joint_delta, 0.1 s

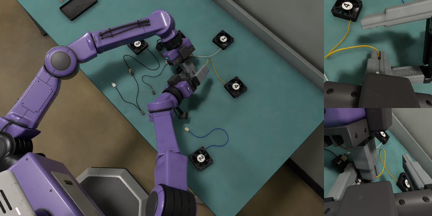R joints 130 -8 41 88 -124 -49 87, 661 75 59, 93 19 -32, 37 -56 74, 90. L joints 102 22 66 46 7 -84 -58, 661 80 37, 0 -77 -63, -100 1 -1, 4. Torso joints 527. Camera 299 -161 921, 21 24 -95, 73 -68 -1

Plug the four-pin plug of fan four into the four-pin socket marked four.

R486489492484509508485504 L495490500480504487504510 T499
